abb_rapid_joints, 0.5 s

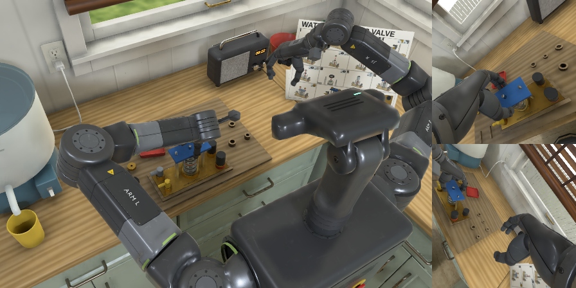R joints 91 67 -64 106 -88 79 -172, 458 -292 302, 0 -1 -100, 85 52 0, 52, tips 15 13 124, 24 80 125, 6 81 125, -10 40 66, -22 39 60. L joints 105 18 -110 108 -120 73 -81, 468 9 140, 0 0 -100, -100 -2 0, 50, tips 15 -15 125, 24 -79 125, 6 -79 125, -10 -40 59, -21 -40 54. Torso joints 357. Base. Camera -178 337 994, 55 -36 -75, -50 -87 5
T_ROB_R: MoveAbsJ [90.8,67.3,-64.1,106.2,-88.2,78.8,-171.8], vmax, fine, tool0;
T_ROB_R: g_MoveTo 52.3;
T_ROB_R: Set_thumb [15.2,13.3,124.2];
T_ROB_R: Set_index [23.6,80.5,125.5];
T_ROB_R: Set_middle [6.0,80.7,125.0];
T_ROB_R: Set_ring [-10.1,40.0,65.9];
T_ROB_R: Set_little [-21.6,38.9,59.6];
T_ROB_L: MoveAbsJ [104.8,18.4,-110.1,108.0,-120.1,73.4,-80.7], vmax, fine, tool0;
T_ROB_L: g_MoveTo 49.6;
T_ROB_L: Set_thumb [15.4,-14.8,124.6];
T_ROB_L: Set_index [23.8,-79.4,125.5];
T_ROB_L: Set_middle [6.4,-79.3,125.2];
T_ROB_L: Set_ring [-9.9,-40.2,59.1];
T_ROB_L: Set_little [-21.2,-39.7,53.7];
Set_torso [356.5];
Set_base [0.0,0.0,0.0];

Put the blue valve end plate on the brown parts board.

T_ROB_R: Set_thumb [15.3,13.7,124.2];
T_ROB_R: Set_index [23.7,80.0,125.6];
T_ROB_R: Set_middle [6.0,80.3,125.2];
T_ROB_R: Set_ring [-10.1,40.1,65.8];
T_ROB_R: Set_little [-21.4,38.9,59.7];
T_ROB_L: MoveAbsJ [109.6,20.6,-106.7,109.1,-114.1,75.5,-84.6], vmax, fine, tool0;
T_ROB_L: g_MoveTo 34.9;
T_ROB_L: Set_thumb [15.9,-26.0,123.2];
T_ROB_L: Set_index [23.4,-73.2,125.0];
T_ROB_L: Set_middle [6.1,-73.3,123.9];
T_ROB_L: Set_ring [-9.9,-41.2,57.0];
T_ROB_L: Set_little [-21.1,-40.5,52.4];
